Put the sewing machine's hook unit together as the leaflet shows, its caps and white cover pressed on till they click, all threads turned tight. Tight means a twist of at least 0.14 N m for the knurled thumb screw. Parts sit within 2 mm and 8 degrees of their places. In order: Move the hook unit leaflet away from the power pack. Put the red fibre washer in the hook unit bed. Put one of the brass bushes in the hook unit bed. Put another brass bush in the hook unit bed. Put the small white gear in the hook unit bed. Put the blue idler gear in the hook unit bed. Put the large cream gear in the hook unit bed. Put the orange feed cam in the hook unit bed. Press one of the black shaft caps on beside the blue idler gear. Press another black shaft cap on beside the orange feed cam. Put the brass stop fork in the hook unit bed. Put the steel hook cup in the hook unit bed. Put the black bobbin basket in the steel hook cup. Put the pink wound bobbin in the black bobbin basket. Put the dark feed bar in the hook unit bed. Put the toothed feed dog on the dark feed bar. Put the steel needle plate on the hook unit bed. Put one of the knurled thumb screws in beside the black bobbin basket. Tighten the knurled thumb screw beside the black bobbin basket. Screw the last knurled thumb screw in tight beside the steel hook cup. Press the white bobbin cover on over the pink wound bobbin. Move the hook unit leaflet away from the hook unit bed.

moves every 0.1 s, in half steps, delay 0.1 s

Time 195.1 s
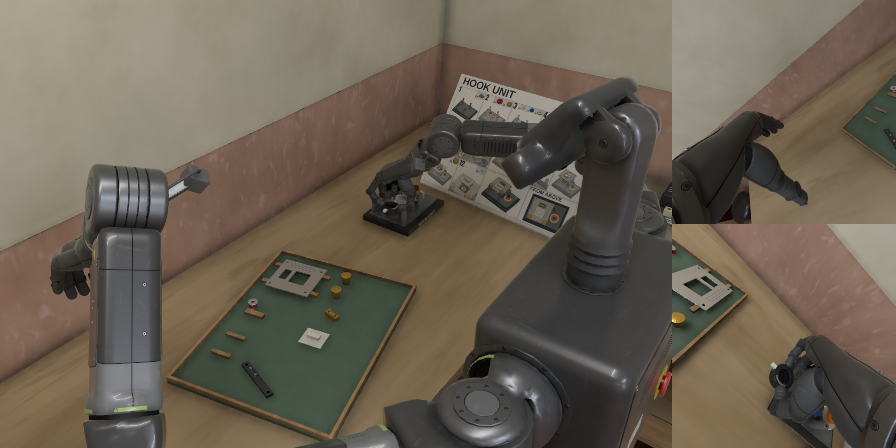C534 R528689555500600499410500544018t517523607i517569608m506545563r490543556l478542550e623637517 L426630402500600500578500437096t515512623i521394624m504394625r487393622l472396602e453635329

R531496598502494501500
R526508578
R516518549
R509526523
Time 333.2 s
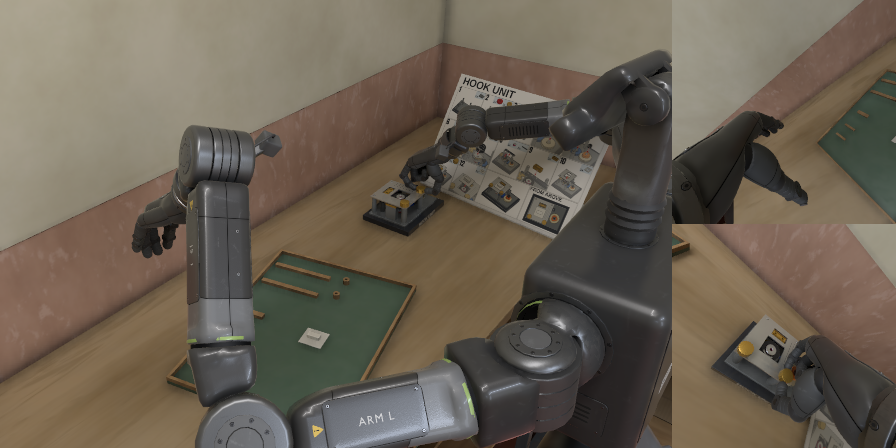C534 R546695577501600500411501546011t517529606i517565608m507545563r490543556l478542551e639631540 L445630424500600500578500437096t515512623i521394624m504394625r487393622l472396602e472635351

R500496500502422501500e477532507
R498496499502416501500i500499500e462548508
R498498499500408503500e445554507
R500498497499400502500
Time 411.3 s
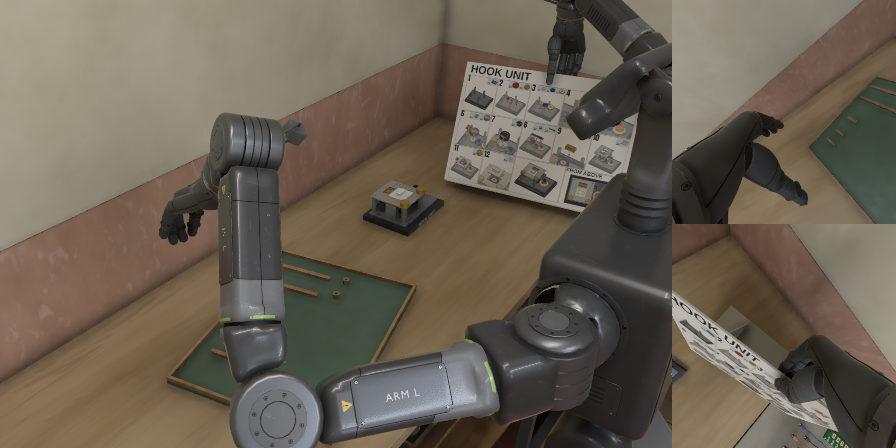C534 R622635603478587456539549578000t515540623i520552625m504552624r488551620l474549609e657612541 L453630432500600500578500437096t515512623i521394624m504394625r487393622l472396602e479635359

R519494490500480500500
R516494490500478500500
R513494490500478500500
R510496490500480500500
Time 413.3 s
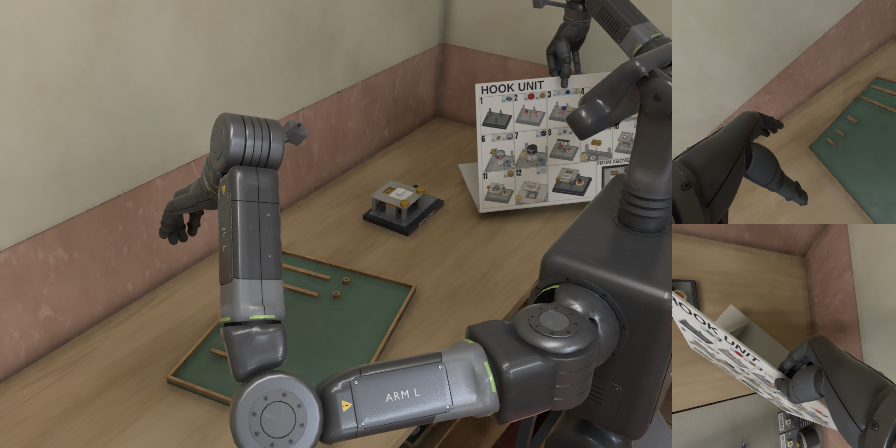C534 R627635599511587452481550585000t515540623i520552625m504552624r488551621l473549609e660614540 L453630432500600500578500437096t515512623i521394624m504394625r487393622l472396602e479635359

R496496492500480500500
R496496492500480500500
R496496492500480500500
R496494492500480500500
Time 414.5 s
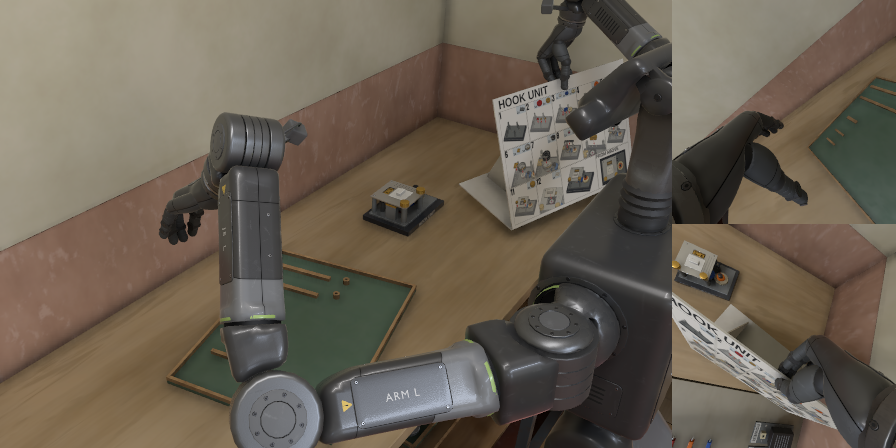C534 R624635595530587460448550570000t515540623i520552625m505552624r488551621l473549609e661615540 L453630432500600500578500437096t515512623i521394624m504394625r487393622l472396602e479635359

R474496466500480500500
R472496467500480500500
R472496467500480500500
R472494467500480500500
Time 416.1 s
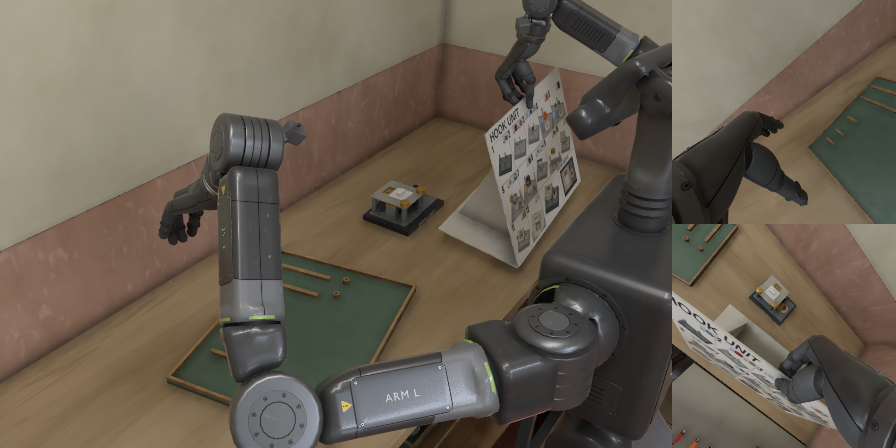C534 R595635565542587474426550545000t515540623i520552625m505552624r488551621l473549609e658613541 L453630432500600500578500437096t515512623i521394624m504394625r487393622l472396602e479635359

R441498449e473482504
R452510458e479488504
R469530478
R488542493
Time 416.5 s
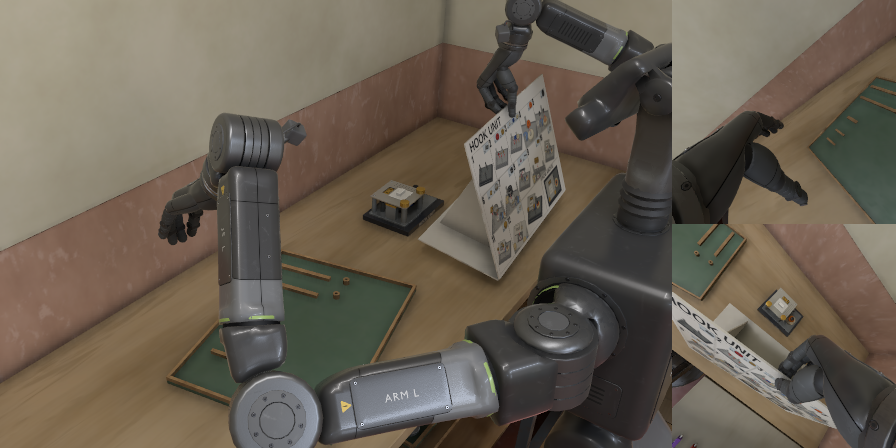C534 R585637558542587474426549545000t515540623i520552625m505552625r488551621l472549609e653610542 L452630431500600500578500437096t515512623i521394624m504394625r487393622l472396602e479635359

R497540500
R500530500
R500524500
R500520497
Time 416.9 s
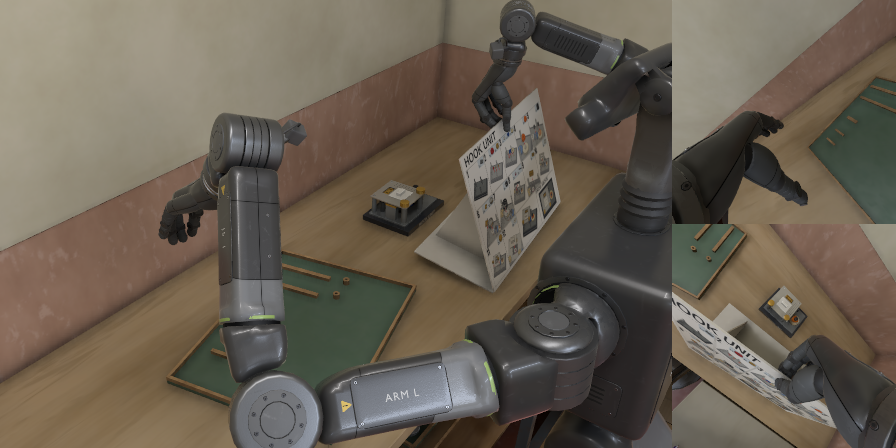C534 R584645558542587474426549545000t515540623i520552625m505552625r488552621l472549609e654613542 L453630432500600500578500437096t515512623i521394624m504394625r487393622l472396602e479635359

R500520497
R503520497
hold
R504506498t501515494i500490496m500497499r500499500
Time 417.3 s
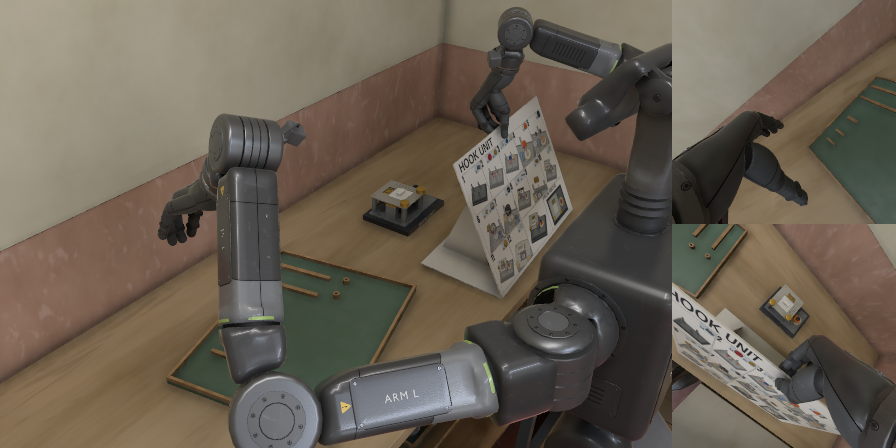C534 R584648558542587474426550545000t515540623i520552625m505552625r488552621l472549609e655615543 L452630431500600500578500437096t515512623i521394624m504394625r487393622l472396602e479635359

Rt500499500i500499500m500499500r500500501
Ri500501500m500501500r500501500l500501500
Rt500499500i499501500m500502500r500502499l500502500
Rt500499500i500502500m500503500r500503499l500503500
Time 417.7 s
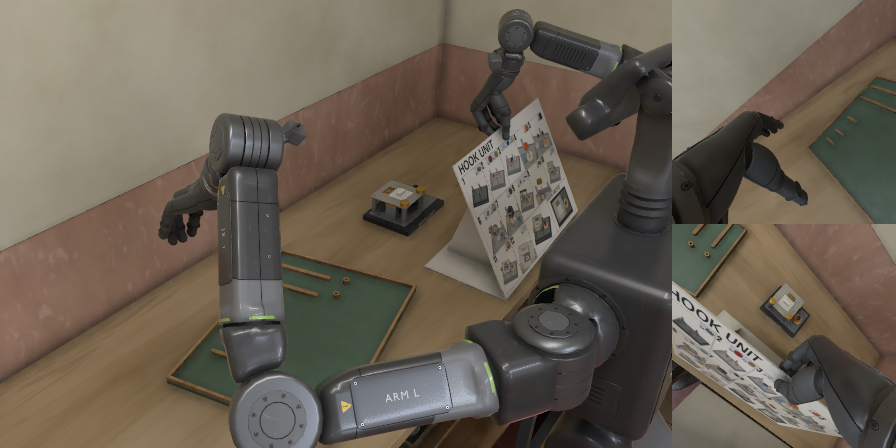C534 R584649558542587474426550545001t515538624i520555626m505554625r488552621l472550609e655615543 L452630432500600500578500437096t515512623i521394624m504394625r487393622l472396602e479635359

Rt500498500i500502500m500503500r500503500l500503500
Rt500492500i500513500m500508500r500509500l500512500
Rt500491500i500516499m500510500r500512501l500516500
Ri501509499l500512500
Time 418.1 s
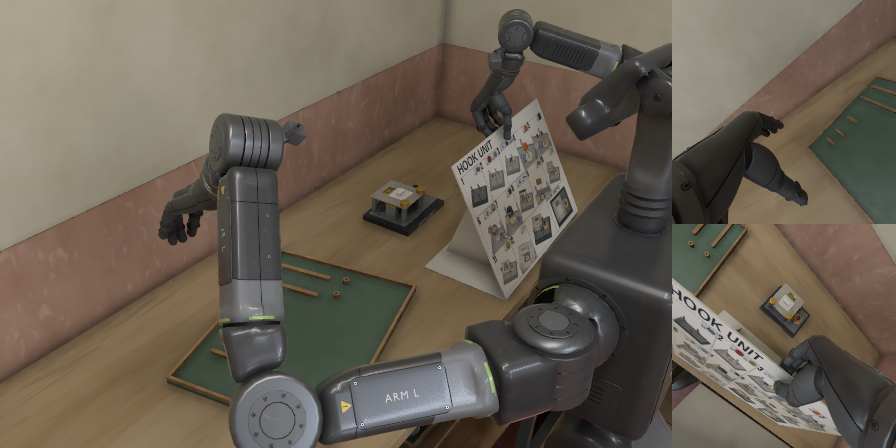C534 R584648558542587474426550545017t515531624i520566626m505562625r488562621l472562609e655615543 L453630431500600500578500437096t515512623i521394624m504394625r487393622l472396602e479635359

Ri501501499l500507500
Ri501497500m499502500
hold
hold
hold
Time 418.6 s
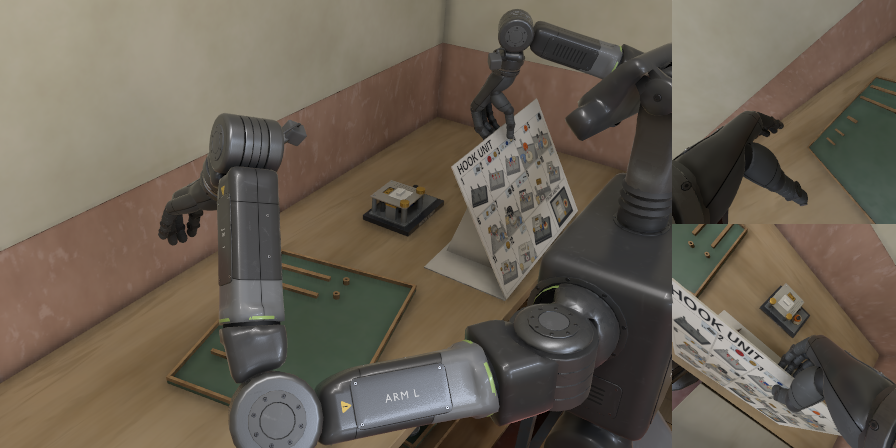C534 R584648558542587474426550545023t515528624i521566625m504567625r488566622l472569609e655615543 L453630431500600500578500437096t515512623i521394624m504394625r487393622l472396602e479635359

hold
hold
R503498500
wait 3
R495486503t500496500i500504500m500504500r500504500l500504500
R487472510t500490500i500509500m500509500r500510500l500509500
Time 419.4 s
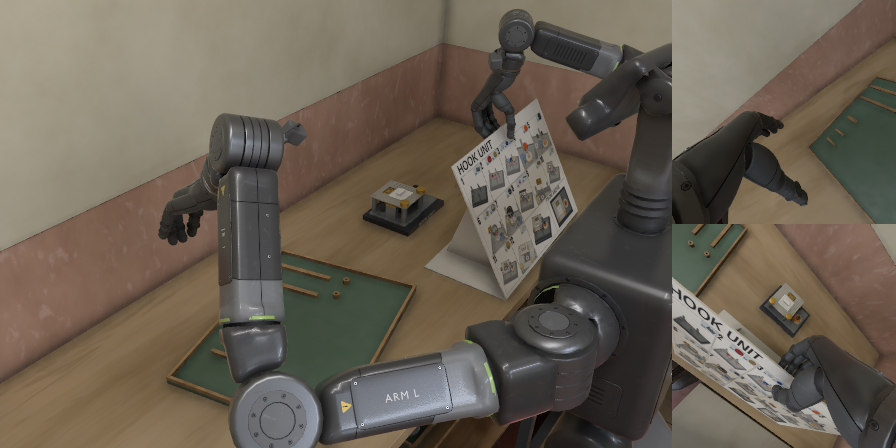C534 R584648558542587474426550545025t515527624i521567625m504567625r488567622l472570609e655615543 L453630431500600500578500437096t515512623i521394624m504394625r487393622l472396602e479635359

R480456515t500487500i500512500m500512500r500511500l500511500
R476448517r500509500l500509500
R475444518e463462498
R475446518
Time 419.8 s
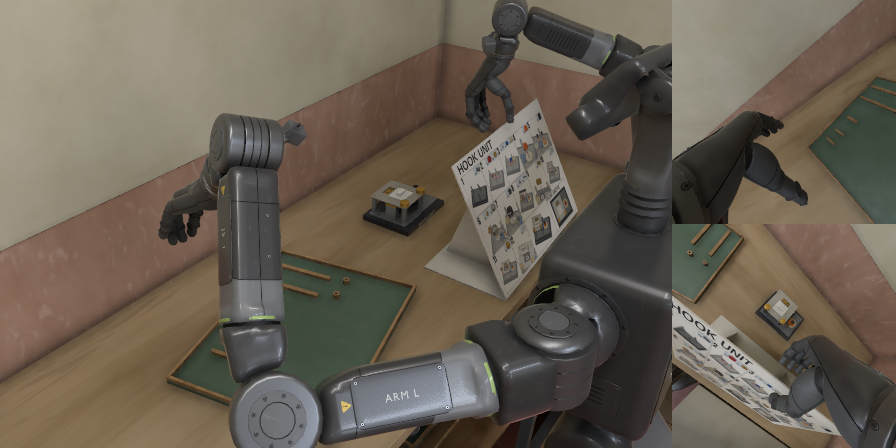C534 R580639562542587474426550545049t515515624i521579625m504579625r488579622l472582610e648609543 L452630432500600500578500437096t515512623i521394624m504394625r487393622l472396602e479635359

R476446519
R478448518
R480454515
R487466510
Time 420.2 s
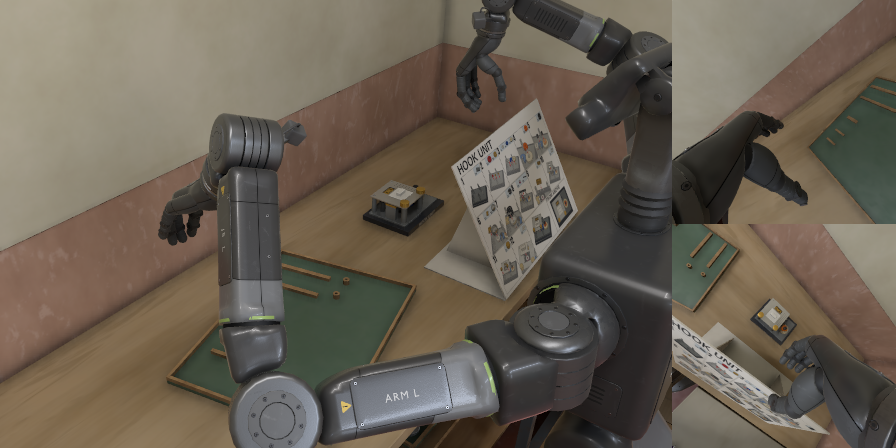C534 R575629566542587474426550545050t515514624i521579625m504579625r488580622l472582610e640603542 L452630432500600500578500437096t515512623i521394624m504394625r487393622l472396602e479635359

R493480505
hold
hold
hold
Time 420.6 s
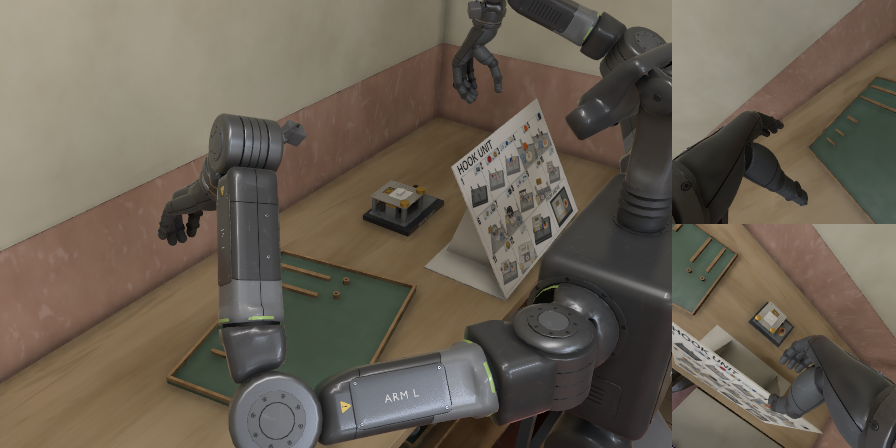C534 R574627566542587474426550545050t515514624i521579625m504579625r488580622l472582610e638602542 L452630431500600500578500437096t515512623i521394624m504394625r487393622l472396602e479635359

hold
hold
hold
hold
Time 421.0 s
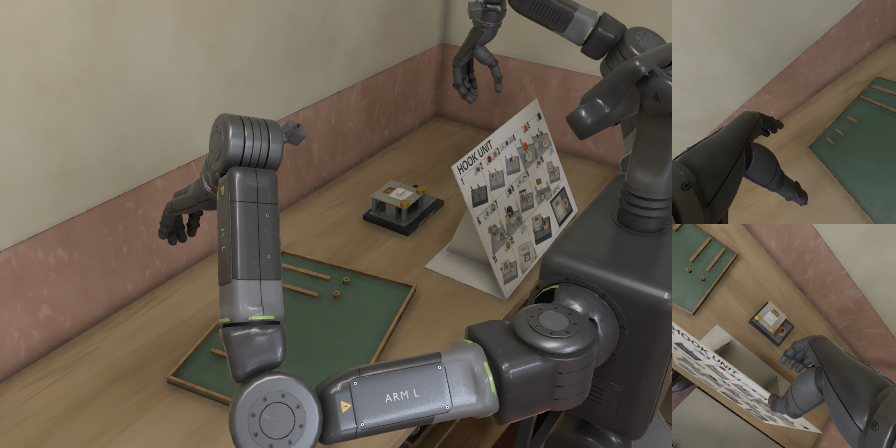C534 R574627566542587474426550545050t515514624i521579625m504579625r488580622l472582610e638602542 L452630431500600500578500437096t515512623i521394624m504394625r487393622l472396602e479635359

hold
hold
hold
hold
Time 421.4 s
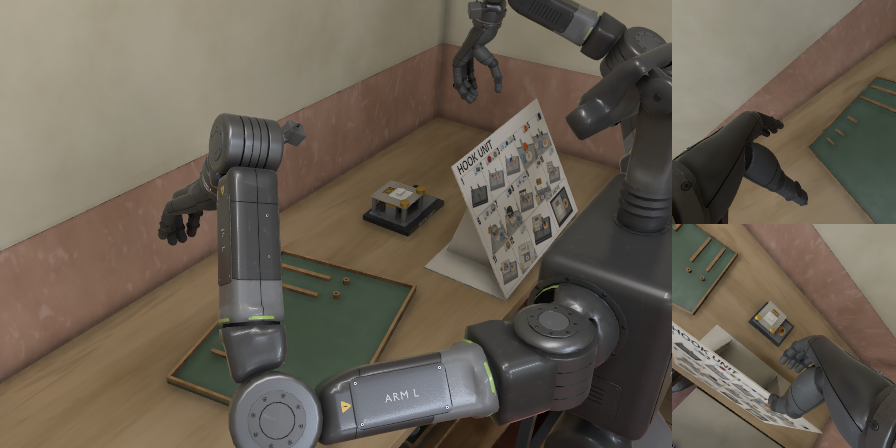C534 R574627566542587474426550545050t515514624i521579625m504579625r488580622l472582610e638602542 L452630432500600500578500437096t515512623i521394624m504394625r487393622l472396602e479635359

done
